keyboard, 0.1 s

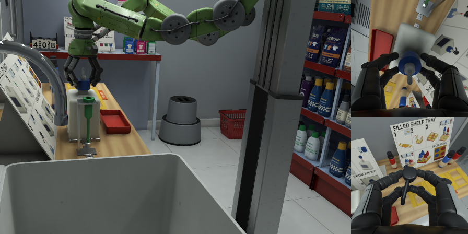R -336 179 1545, -78 63 1, 1 0 100, 23, tips 18 -19 146, 18 21 146, -18 5 141, -18 -5 141. L -294 299 1238, 0 100 0, -79 0 -61, 45, tips 19 31 146, 18 -31 146, -18 -31 147, -18 31 147. Base. Camera 490, 3 31 95, 100 -8 0

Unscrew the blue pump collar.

R> x15 L> e12
